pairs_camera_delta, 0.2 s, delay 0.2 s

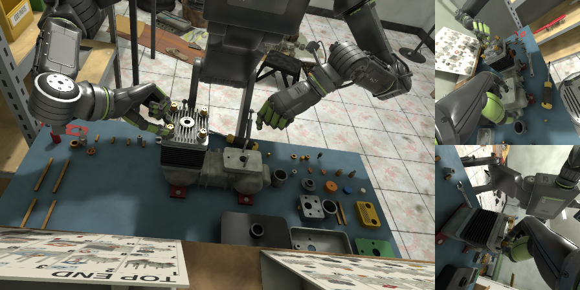R -107 -39 605, 72 55 43, 19 -75 63, 0, tips 15 36 124, 16 57 125, 7 44 73, -10 41 65, -22 39 58. L 144 -53 728, -18 64 75, 94 -12 32, 39, tips 15 -10 124, 15 -84 125, 7 -43 74, -10 -40 66, -21 -39 60. Base. Camera 662, 18 -65 -74

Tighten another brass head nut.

R: position x=-1 y=+1 z=+0 rotation rx=-0.7 ry=+2.7 rz=+3.9 thumb thumb_x=+10 thumb_y=+51 thumb_z=-38 index index_x=+13 index_y=-49 index_z=-43 middle middle_x=+0 middle_y=+0 middle_z=-4 ring ring_x=+0 ring_y=+0 ring_z=-4 little little_x=+1 little_y=+1 little_z=-3 | L: position x=+0 y=+1 z=+0 thumb thumb_x=+0 thumb_y=+1 thumb_z=+1 index index_x=+0 index_y=+0 index_z=+0 middle middle_x=+0 middle_y=+0 middle_z=-1 ring ring_x=+0 ring_y=+0 ring_z=-1 little little_x=+0 little_y=+0 little_z=+0 | base forward=+0 left=+0 turn_left=+0.0
